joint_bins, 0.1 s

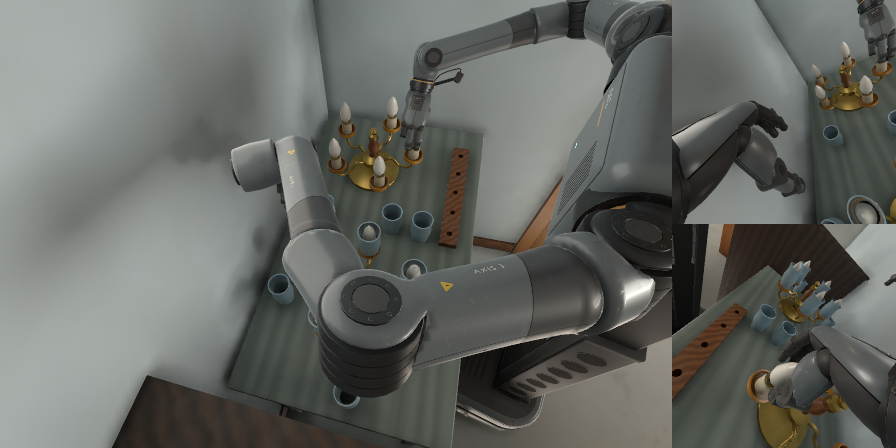R joints 23 68 -40 101 103 -64 -76, 467 -271 176, 2 -1 -100, -10 99 -1, 43, tips 17 17 124, 26 77 125, 6 77 124, -13 40 67. L joints 88 68 -94 102 102 -35 -4, 630 136 364, 0 0 -100, -62 78 0, 76, tips 16 0 124, 28 -93 125, 6 -93 125, -13 -40 67. Torso joints 849. Base. Camera 252 500 1018, 30 -42 -86, -89 -46 -8

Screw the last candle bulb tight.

140 119 122 117 126 103 98 115 128 128 128 128 128 128 128 128 128 128 128 128 128 128 128 128 128 128 128 202 128 128 128 128 128 128 128 128 128 128 128 128 128 128 128 128
